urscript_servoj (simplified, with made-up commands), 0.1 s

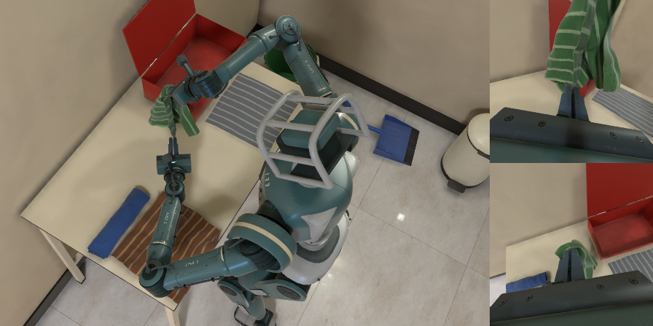R joints 118 27 -95 105 -106 87 85, 525 -80 377, 67 -8 -74, -11 -99 1, 3. L joints 55 38 -85 105 -27 -15 -92, 505 -33 151, 58 -80 -17, -81 -59 0, 3. Torso joints 412. Base. Camera -72 705 1758, 18 -44 -88, -86 -50 7
right: servoj([2.0596, 0.4688, -1.6661, 1.8386, -1.8532, 1.5148, 1.4777])
right: rq_move(249)
left: servoj([0.9638, 0.6565, -1.4889, 1.8367, -0.4677, -0.2546, -1.6058])
left: rq_move(248)
set_torso([0.412])
set_base([0.000, 0.000, 0.0000])

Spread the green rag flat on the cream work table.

right: rq_move(243)
left: servoj([0.9541, 0.6955, -1.4840, 1.8749, -0.4735, -0.2535, -1.6042])
left: rq_move(195)
set_base([0.000, 0.000, 0.0001])
